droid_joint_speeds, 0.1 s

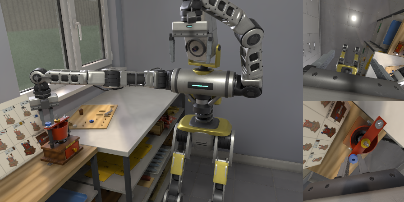R joints 103 24 92 36 77 96 70, 466 -600 197, 0 0 -100, -76 65 0, 25. L joints 147 -3 -116 43 -32 115 -134, 404 13 485, 0 0 -100, 0 -100 0, 110. Torso joints 359. Base. Camera 1202 189 624, -88 -35 -33, -36 93 -3

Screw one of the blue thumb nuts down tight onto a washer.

[-0.03, 0.07, -0.07, -0.13, 0.09, 0.04, 2.01, 0.85, 0.00, 0.00, 0.00, 0.00, 0.00, 0.00, 0.00, 0.00, 0.000, 0.000, 0.000, 0.00]
